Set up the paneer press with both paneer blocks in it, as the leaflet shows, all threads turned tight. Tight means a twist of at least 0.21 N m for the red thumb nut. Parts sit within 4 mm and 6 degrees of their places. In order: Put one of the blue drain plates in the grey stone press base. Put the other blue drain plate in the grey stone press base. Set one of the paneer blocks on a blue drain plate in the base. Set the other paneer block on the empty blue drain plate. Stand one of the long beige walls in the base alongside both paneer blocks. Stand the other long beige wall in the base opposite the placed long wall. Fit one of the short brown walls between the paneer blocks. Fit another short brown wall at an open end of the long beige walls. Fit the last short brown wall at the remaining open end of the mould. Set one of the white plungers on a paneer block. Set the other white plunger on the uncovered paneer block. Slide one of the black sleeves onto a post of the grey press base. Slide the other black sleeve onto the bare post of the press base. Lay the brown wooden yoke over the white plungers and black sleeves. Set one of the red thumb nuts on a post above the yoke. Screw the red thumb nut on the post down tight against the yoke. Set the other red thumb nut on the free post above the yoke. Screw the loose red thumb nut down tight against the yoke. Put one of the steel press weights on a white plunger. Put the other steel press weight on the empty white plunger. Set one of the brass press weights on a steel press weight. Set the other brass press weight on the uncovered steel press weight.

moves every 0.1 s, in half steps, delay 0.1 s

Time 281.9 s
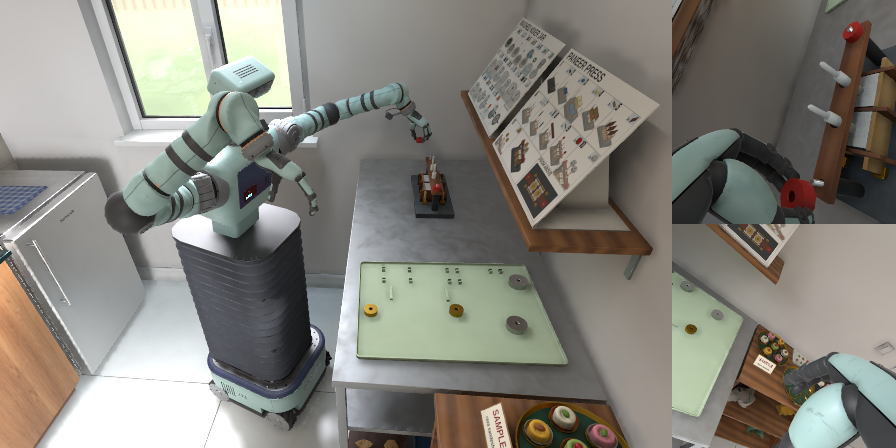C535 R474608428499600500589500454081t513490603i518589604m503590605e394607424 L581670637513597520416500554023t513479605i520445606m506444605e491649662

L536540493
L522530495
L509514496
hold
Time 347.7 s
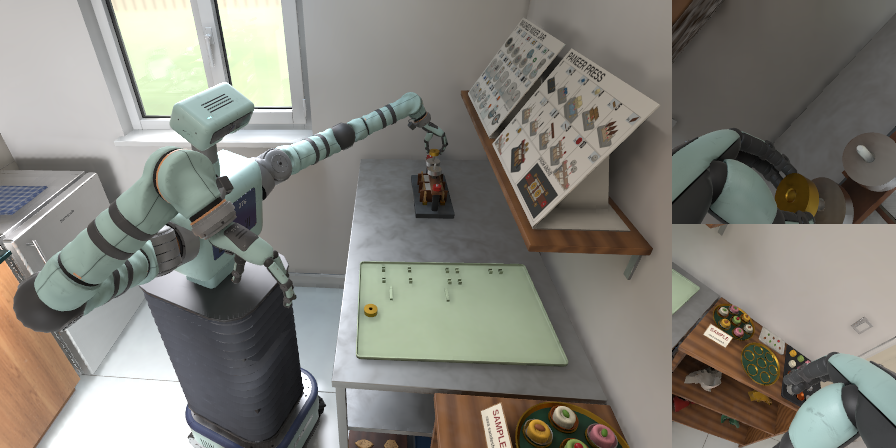C535 R467608367499600500589500454081t513490603i518589604m503590605e387607363 L589671613500600500401500511030t512483604i520439605m505440605e501642588

hold
hold
L496496495
L493494494
hold
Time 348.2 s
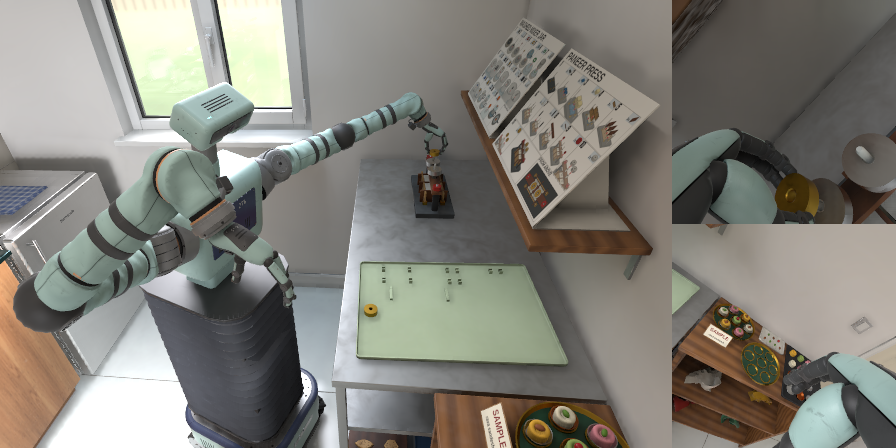C535 R467608367499600500589500454081t513490603i518589604m503590605e387607363 L589671612500600500401500510030t512483604i520439605m505440605e501642589

hold
hold
L497498497499500498500
L497504497498500496500
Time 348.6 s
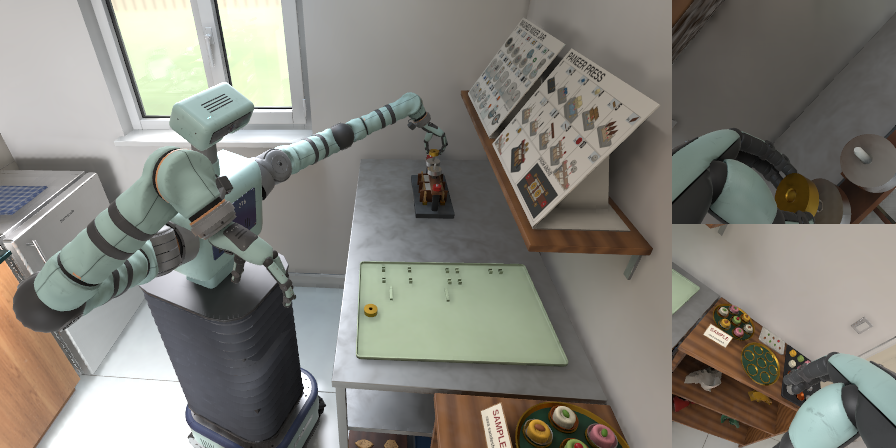C535 R466608367500600500589500454081t513490603i518589604m503590605e387607363 L589671612500600500401500511030t512483604i520439605m505440605e500642589

L496506500
L496510500
L495518498
L497524497
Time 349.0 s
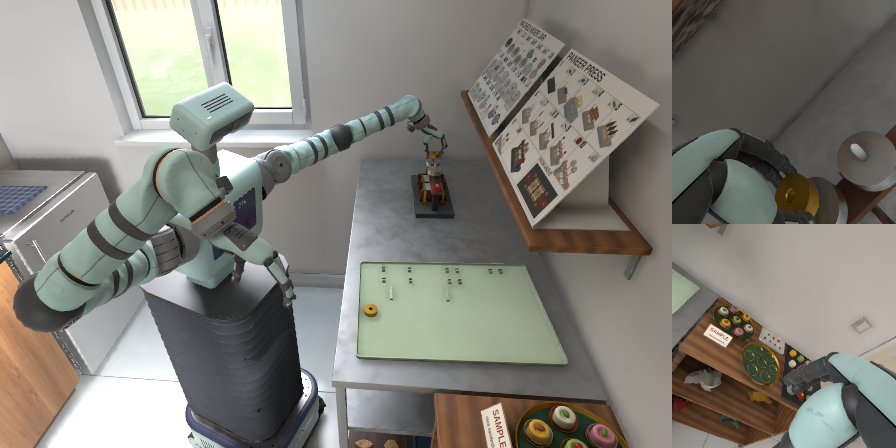C535 R467608367499600500589500454081t513490603i518589604m503590605e387607363 L589673612501600499401501510030t512483604i520439605m505440605e499644591

L497514499
hold
hold
hold
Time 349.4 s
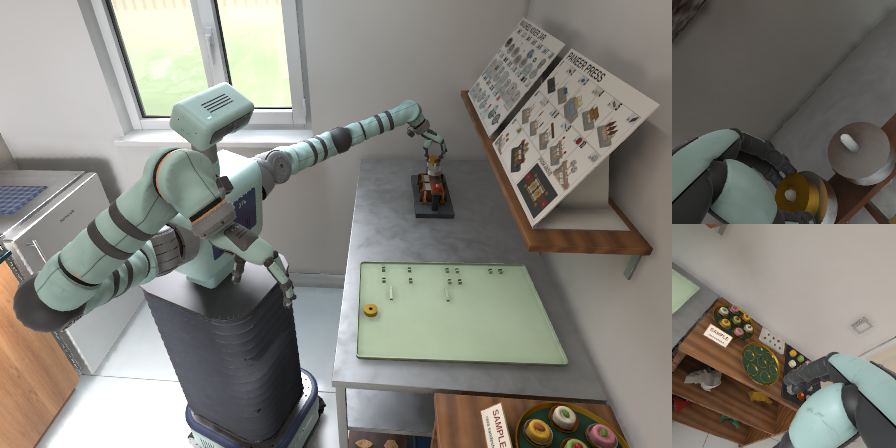C535 R467608367499600500589500454081t513490603i518589604m503590605e387607363 L589677612501600499401501510030t512483604i520439605m505440605e498646591

hold
L495498498t501491498i499505499m501504499
Lt500499500i500501500m500501500
L497496499t500501500i500499500m500499500
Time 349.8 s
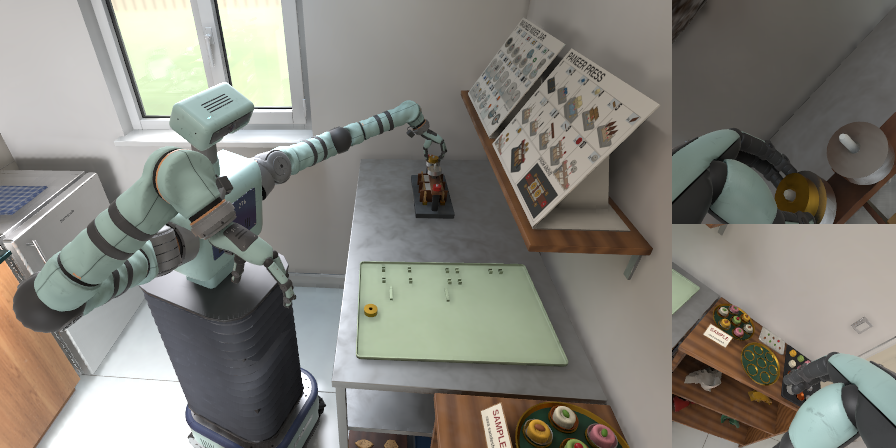C535 R467608367499600500589500454081t513490603i518589604m503590605e387607363 L589678612501600499401501511032t512483604i520439605m505439605e498646591

Lt500501500i500498500m499498500
Lt500501500i500498500m500498500
Lt500502500i500497500m500497500
Lt500508500i500492500m500492500
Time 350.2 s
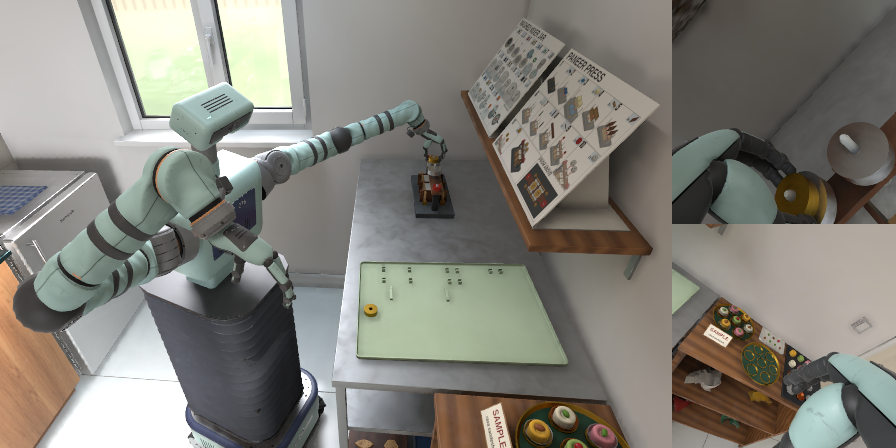C535 R467608367499600500589500454081t513490603i518589604m503590605e387607363 L589678612501600499401501510036t512485605i520437605m505437605e498646591

L496492500i500492500m500492500
L495476498m501494500
L492456492
L483446470500504500500
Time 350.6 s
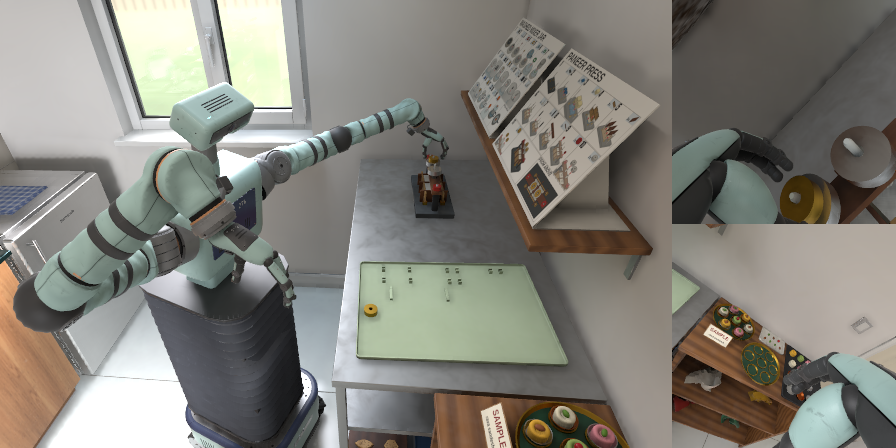C535 R467608367499600500589500454081t513490603i518589604m503590605e387607363 L589674612501600499401501511051t512492605i520429606m505429605e498645591

L472448445500510500500
L459470422500516500500
L453496407498524501500
L451514403498526501500
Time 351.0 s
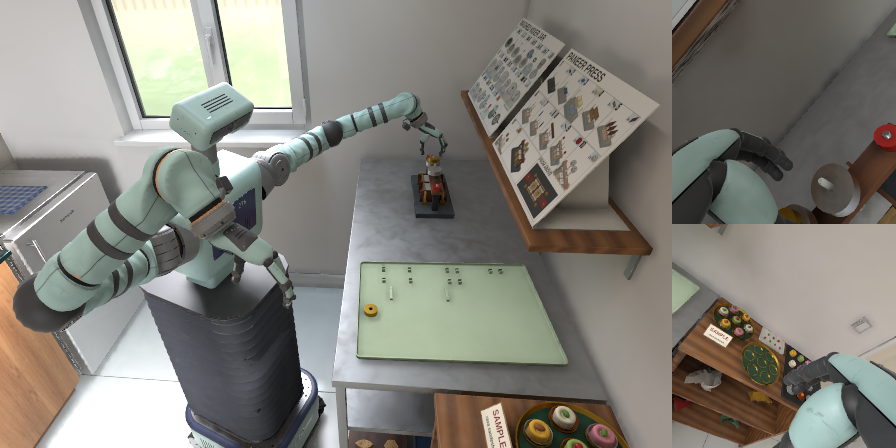C535 R466608367499600500589500454081t513490603i518589604m503590605e387607363 L582667598501600500402501520052t512493605i520429605m506428605e491643598

L452520405498522501500
L452522405498520501500
L454522404498522501500
L453522407498522501500
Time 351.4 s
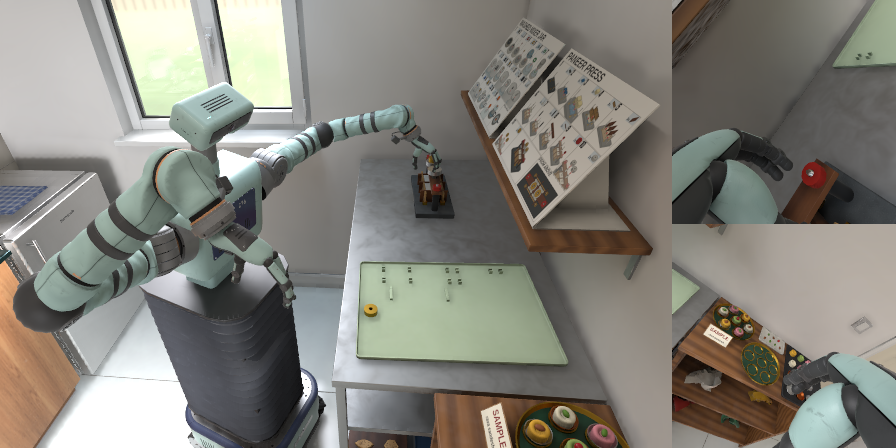C535 R467608367499600500589501454081t513490603i518589604m503590605e387607363 L573672577501600500407501536052t512493605i520429605m506428605e483646603

L453524407498522501500
L453524407498522501500
L454522404498522501500
L454522404498522501500
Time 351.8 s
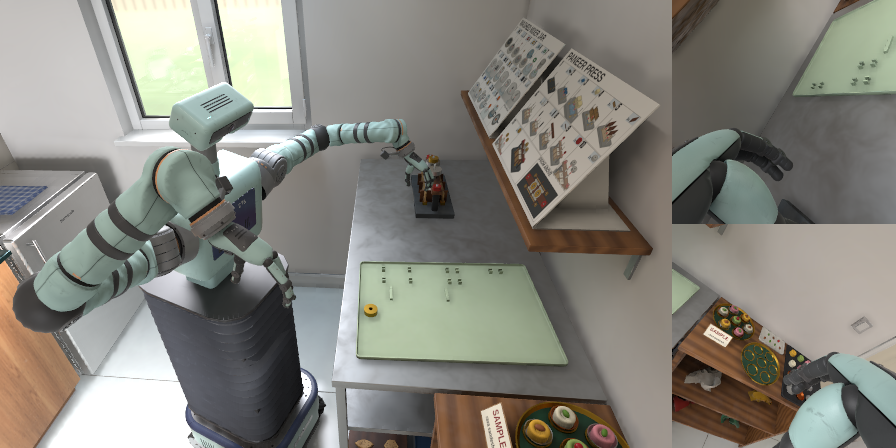C535 R466608367499600500589500454081t513490603i518589604m503590605e387607363 L563678556501600500414501551052t512493605i520429605m506428605e481649605

L453522407498522501500e512506493
L453522407498520501500e519512488
L455522406498520501500
L454522404498522501500
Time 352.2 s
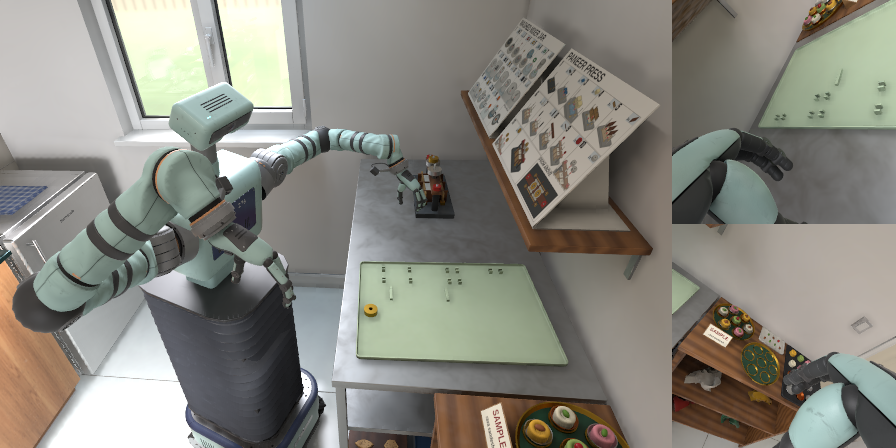C535 R466608367500600500589500454081t513490603i518589604m503590605e387607363 L553683536501600500423500564052t512493605i520429605m506428605e483650603

L455522406498522501500
L455522406498522501500e538534468
L454522404498522501500e544544457
L454522404498522501500e546546450
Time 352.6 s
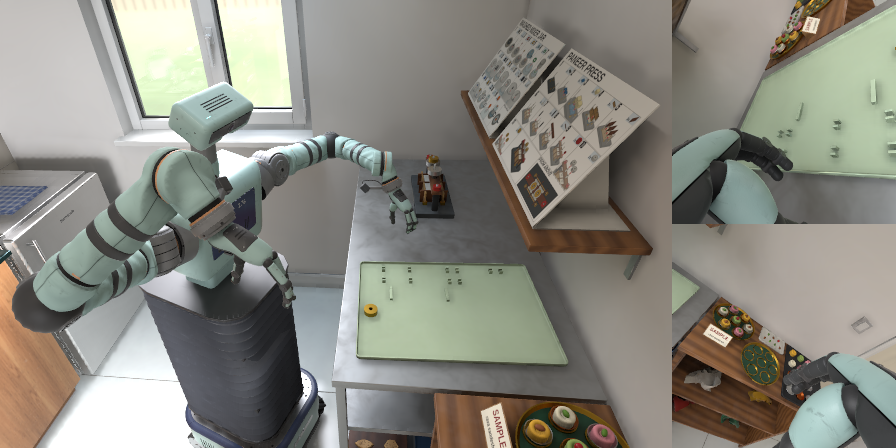C535 R466609367499600500589500454081t513490603i518589604m503590605e387607363 L544689515500600500434500575052t512493605i520429605m506428605e491653597

L455522406497522499500e541554445
L455522406497522499500
L454520404498520501500
L455520406500520500500
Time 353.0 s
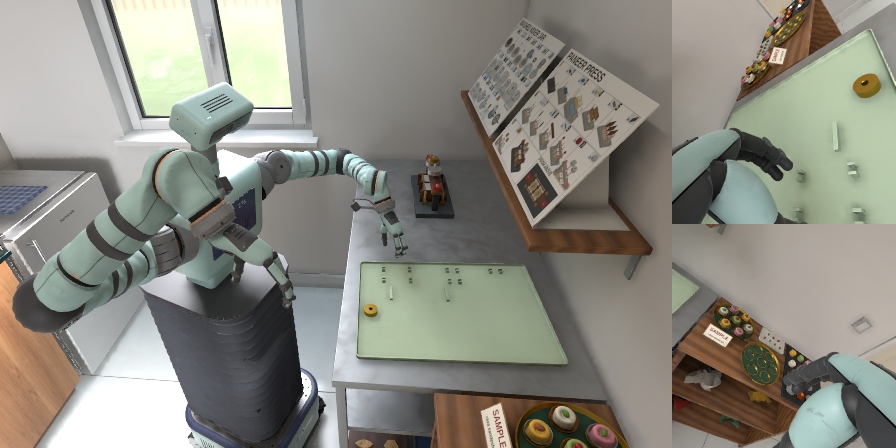C535 R466608367499600500589500454081t513490603i518589604m503590605e387607363 L534695494500600500447500585052t512493605i520429605m506428605e500664585

L456522408500522500500
L454522409498522501500e525548417
L454522409498522501500e519546413
L456522410500524500500e514538413
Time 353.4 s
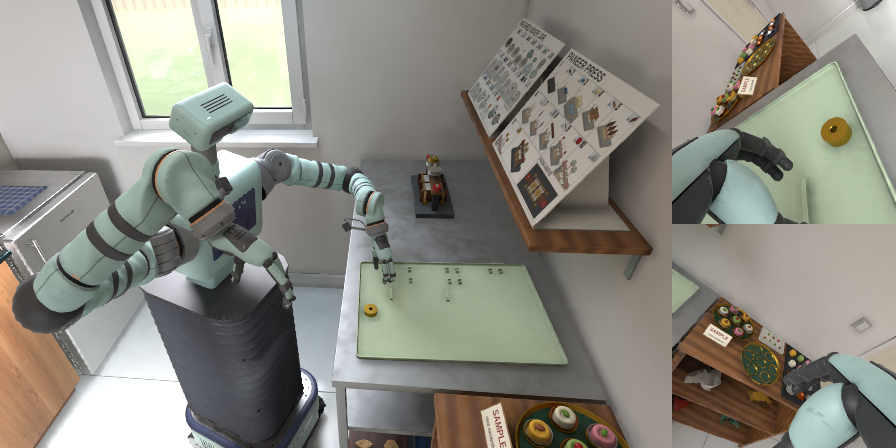C535 R466609367499600500589500454081t513490603i518589604m503590605e387607363 L524700473500600500462500593052t512493605i520429605m506428605e508673568

L459522415499524498500
L467524434497516499500
L476520456
L487510480
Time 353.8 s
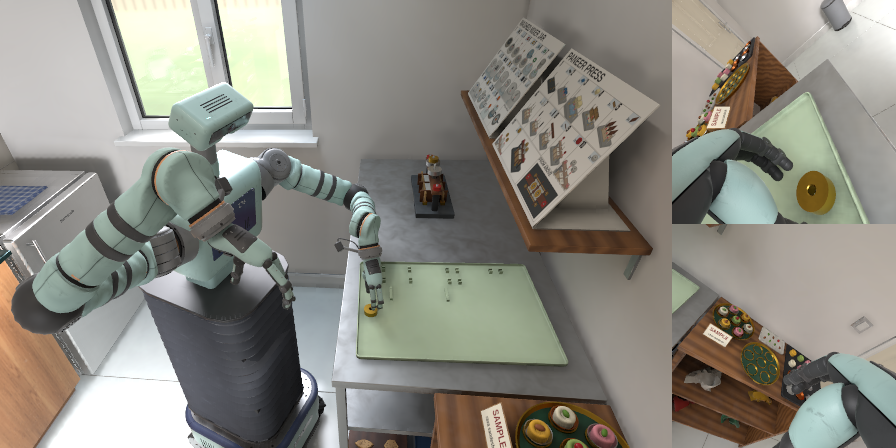C535 R466609367500600500589500454081t513490603i518589604m503590605e387607363 L516706455500600500476500597052t512493605i520429605m506428605e510680550

L496502495
hold
hold
L499496503500500500500
hold
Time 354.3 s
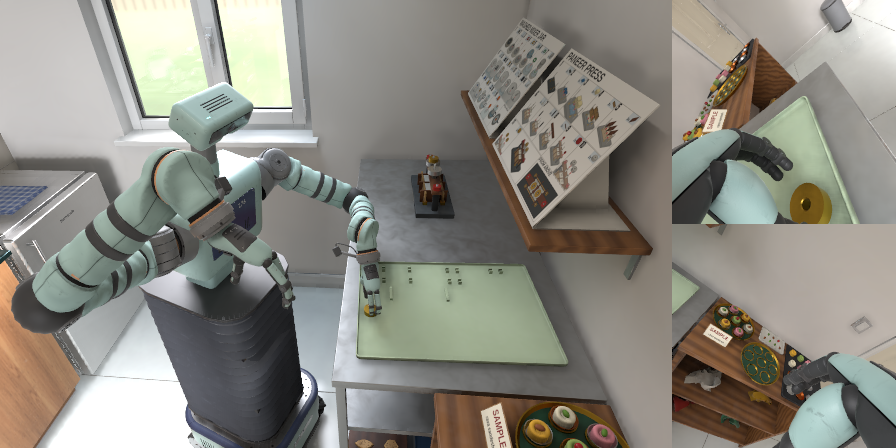C535 R466608367500600500589500454081t513490603i518589604m503590605e387607363 L515707454500600500476500597052t512493605i520429605m506428605e510682548

L499506503
L500520504
L500524504
L500516504
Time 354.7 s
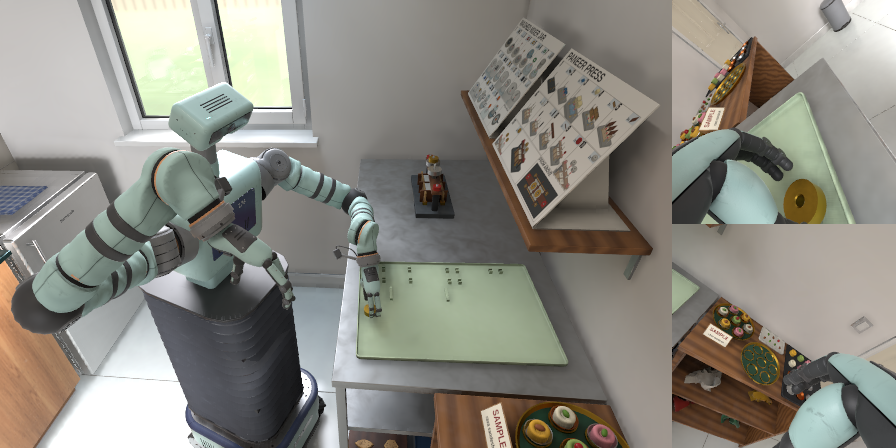C535 R466609367500600500589500454081t513490603i518589604m503590605e387607363 L515710454500600500476500597052t512493605i520429605m506428605e509683548

L499506503
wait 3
L499498503
Lt500496500i500502500m500503500
L501500502t500491500i500508500m500509500
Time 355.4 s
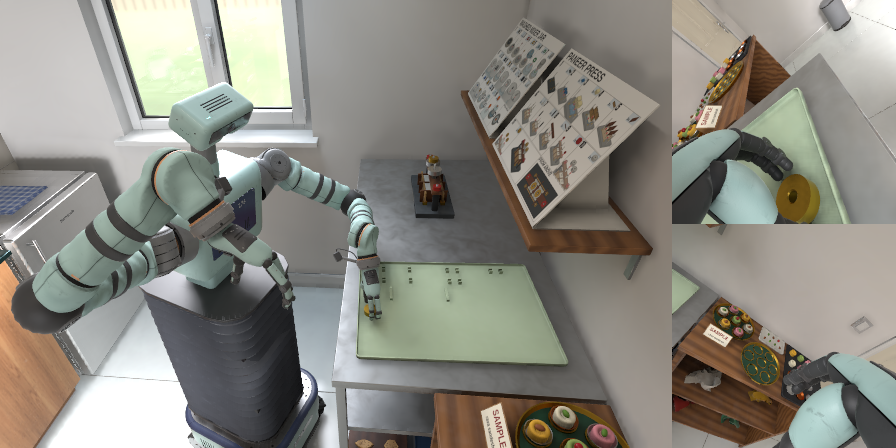C535 R466609367500600500589500454081t513490603i518589604m503590605e387607363 L516712454500600500476500597052t512493605i520429605m506428605e508685548

L501502502t500488500i500512500m500512500
Lt500498500i500501500m500501500
Lt501491499i499503499m500504499
Lt501485497i499506499m500506498
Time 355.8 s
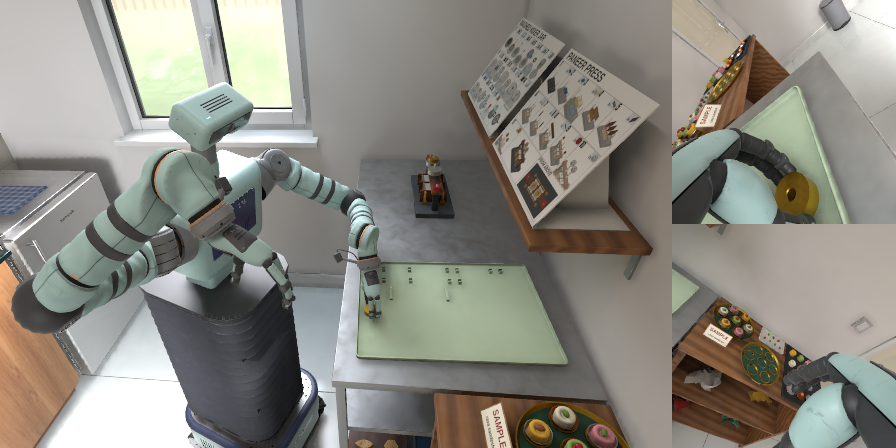C535 R466609367500600500589500454081t513490603i518589604m503590605e387607363 L516713454500600500476500597035t512484605i520437606m506437606e508685549

Lt502481495i499510498m500510497
Lt501487497i499507499m500507498
L499494503t501486497i499508499m499508498
L505482515
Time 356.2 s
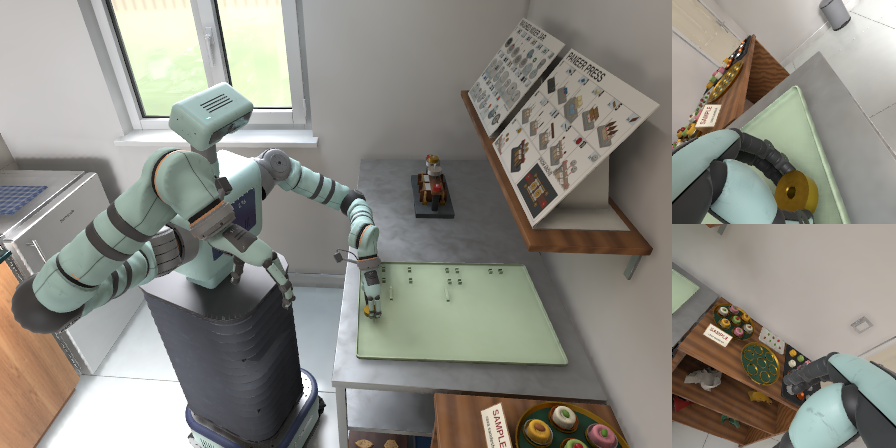C535 R466609367500600500589500454081t513490603i518589604m503590605e387607363 L516713454500600500476500597031t513481604i520437605m506438605e508685549

L514468531500498500500t501485497m500508498
L527462558500492500500t501484496i499508498m500508498
L537458580500486500500t501483495i499509498
L542460591500484500500t501481495i499510498m500510497e490466578
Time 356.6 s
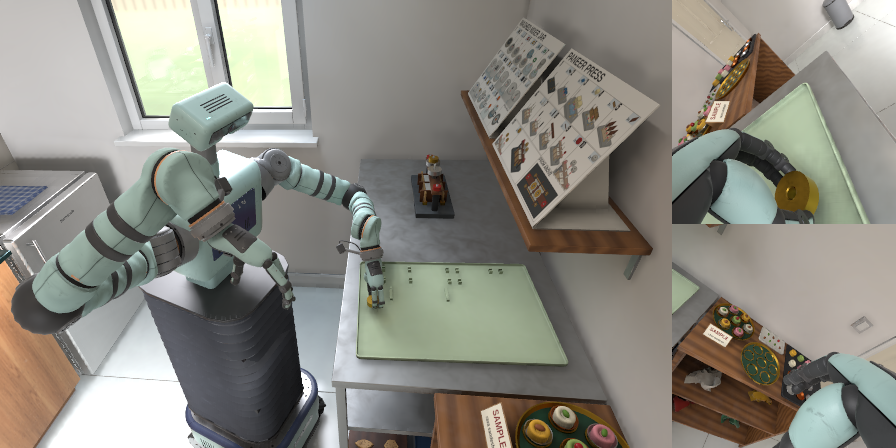C535 R466609367500600500589500454081t513490603i518589604m503590605e387607363 L519708461500600500473500596031t513481604i520438605m505438605e509681555

L545466594500484500500e484466579
L546468596500484500500e480460579
L546466596501484502500e475454574
L548466595501486502500
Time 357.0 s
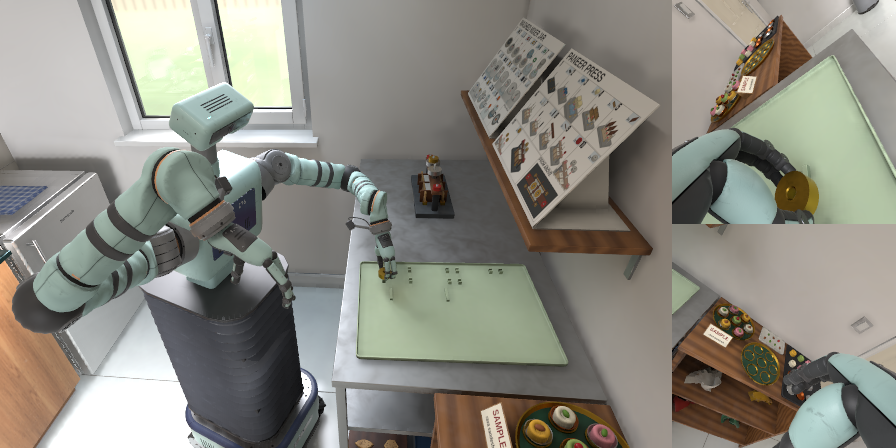C535 R466609367500600500589500454081t513490603i518589604m503590605e387607363 L529700481500600499461501592031t512481604i520438605m506438605e505672574

L547468593502486499500
L545468594502484499500
L545466594500484500500e466454552
L545466594500486500500e466460543
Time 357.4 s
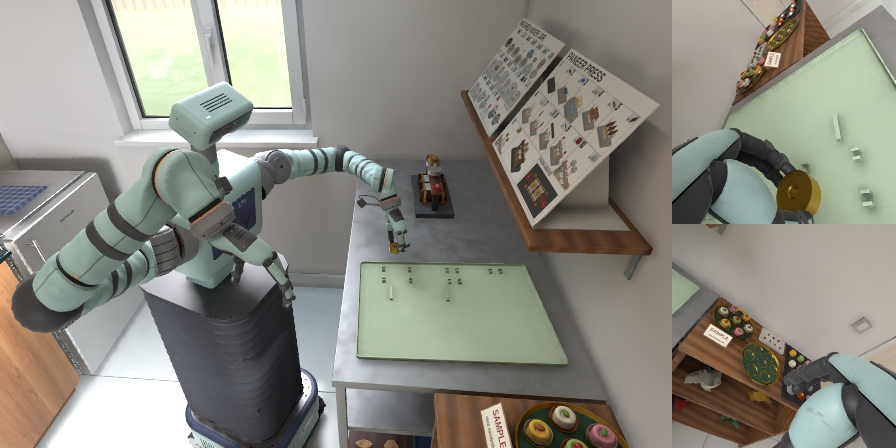C535 R466608367500600500589500454081t513490603i518589604m503590605e387607363 L540694502500600500451500587030t512481604i520438605m506439605e498660589

L545466594502486499500e467460539
L545466594502484499500e472460530
L545468594502484499500e474470525
L543468595502484499500e478478519
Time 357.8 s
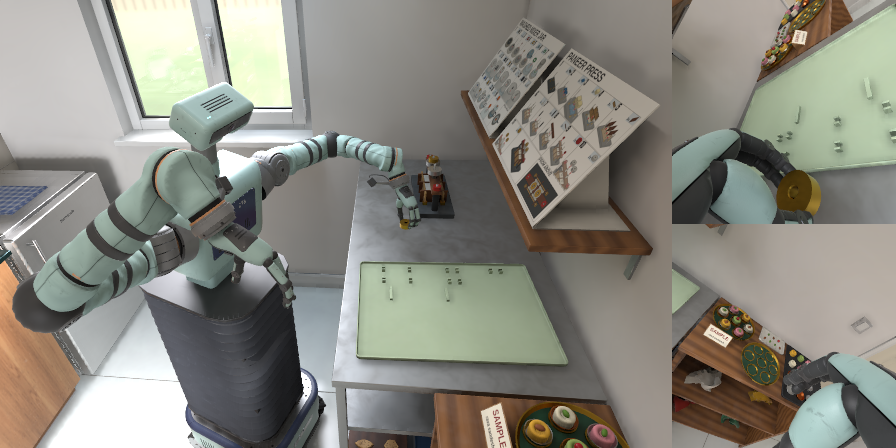C535 R466608367500600500589500454081t513490603i518589604m503590605e387607363 L551687523500600499441500581030t512481604i520438605m506439605e490651598

L543468595502484499500
L545466594500484500500
L545468594500486500500
L543468595502486499500
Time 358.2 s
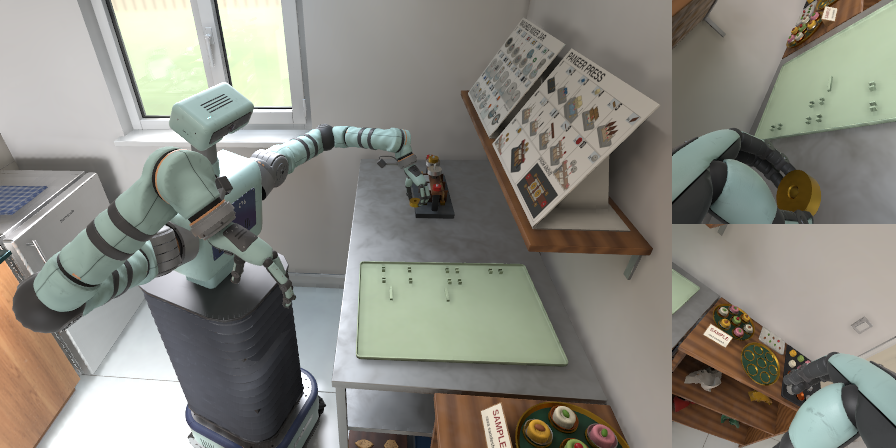C535 R466608367500600500589500454081t513490603i518589604m503590605e387607363 L561680544500600499432501574030t512481604i520438605m506439605e486647601

L543468595502484499500
L545468594503484501500
L545466594503484501500
L543468593502484499500
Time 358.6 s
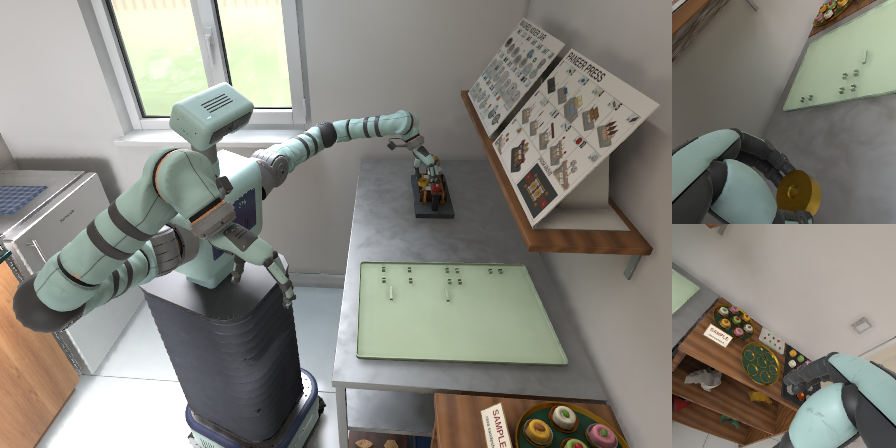C535 R466608367500600500589500454081t513490603i518589604m503590605e387607363 L572673565500600499425501566030t512481604i520438605m506439605e487644601

L545470594502484499500t503481495m499508498
L545476594502482499500
L543486588502482499500
L530508563
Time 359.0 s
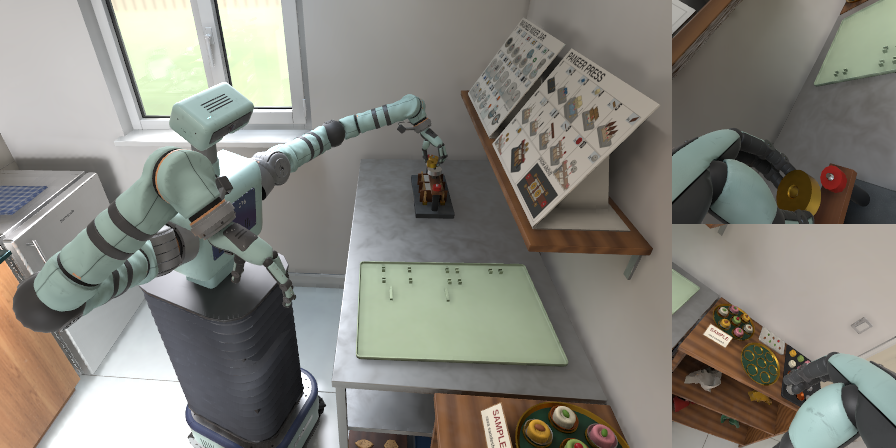C535 R466608367500600500589500454081t513490603i518589604m503590605e387607363 L582667586500600499417501556030t513481604i520438605m505439605e494642595

L514526533504496500500
L506520513
hold
hold
